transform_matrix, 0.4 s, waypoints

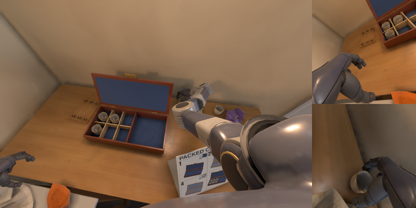R 578 -402 826, 0 0 -100, 94 35 0, 77, tips 15 1 124, 24 93 126, 7 93 126, -10 40 66, -21 40 59. L 346 452 1002, 0 0 -100, -98 20 0, 72, tips 15 -3 124, 24 -90 126, 7 -91 125, -10 -40 66, -21 -39 59. Base. Head -19 53. Camera 103 -23 1553, 57 -20 -80, -32 -95 0
right matrix: -0.350 0.937 0.001 0.578 0.937 0.350 0.002 -0.402 0.001 0.002 -1.000 0.826; gripper: 0.077; thumb: 0.015 0.001 0.124; index: 0.024 0.093 0.126; middle: 0.007 0.093 0.126; ring: -0.010 0.040 0.066; little: -0.021 0.040 0.059
left matrix: -0.201 -0.980 -0.001 0.346 -0.980 0.201 0.001 0.452 -0.001 0.002 -1.000 1.002; gripper: 0.072; thumb: 0.015 -0.003 0.124; index: 0.024 -0.090 0.126; middle: 0.007 -0.091 0.125; ring: -0.010 -0.040 0.066; little: -0.021 -0.039 0.059
base: 0.000 0.000 0.000
head: -0.330 0.927

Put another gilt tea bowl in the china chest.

right matrix: -0.350 0.937 0.001 0.578 0.937 0.350 0.001 -0.402 0.001 0.001 -1.000 0.826; gripper: 0.062; thumb: 0.015 0.009 0.124; index: 0.024 0.086 0.126; middle: 0.007 0.084 0.126; ring: -0.010 0.040 0.065; little: -0.022 0.040 0.059
left index: 0.024 -0.089 0.125; middle: 0.006 -0.091 0.125
